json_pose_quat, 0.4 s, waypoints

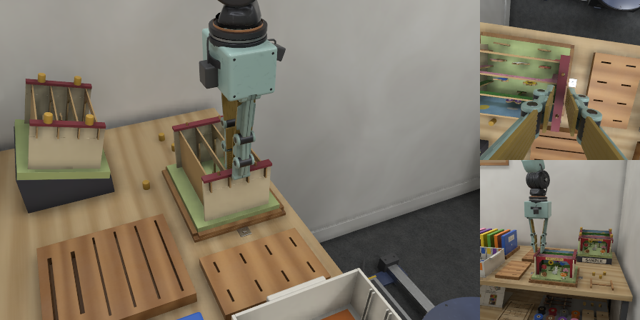R 660 -332 151, 0 0 -100, 0 100 0, 22. Base. Camera 921 273 639, -32 -74 -59, -92 40 1
{"arm": {"position": [0.660, -0.332, 0.151], "rotation": [0.001, -0.001, 1.000, 0.001], "gripper": 0.022}, "base": [0.000, 0.000, 0.000]}

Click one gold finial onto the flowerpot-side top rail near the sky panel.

{"arm": {"position": [0.670, -0.344, 0.184], "gripper": 0.032}}
